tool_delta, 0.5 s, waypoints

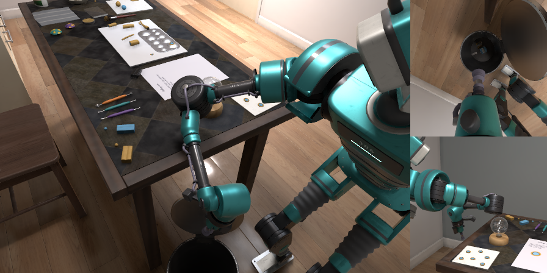R 40 712 354, -27 96 5, 21 1 98, 40. Camera 1330, 4 70 71, 100 -5 0

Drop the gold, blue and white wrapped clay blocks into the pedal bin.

R492504456
